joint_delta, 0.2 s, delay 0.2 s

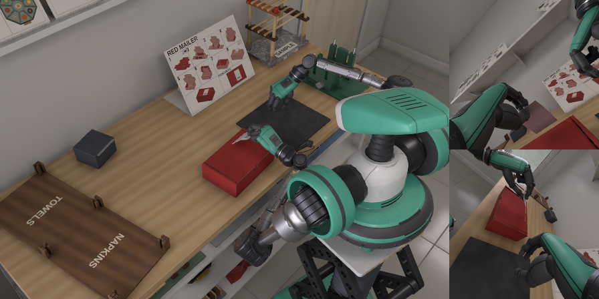R joints 84 40 -74 76 106 -67 -59, 583 -117 144, 14 2 -99, 7 100 3, 25, tips 15 27 125, 24 67 125, 6 67 125, -10 40 66, -21 40 59. L joints 26 27 -58 125 -59 -81 70, 494 79 174, 82 21 -53, -51 -12 -85, 0, tips 15 -43 123, 23 -55 124, 6 -54 124, -10 -43 56, -22 -42 51. Torso joints 271. Base. Camera -453 840 1330, 58 -39 -71, -56 -83 0

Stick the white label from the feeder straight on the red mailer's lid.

R500501500501500500500501t500500500i500499500m500500500r501500500l499500500 L515488493482519543505501t498491496i500504498m500503499r500500500l500500500 B499484544
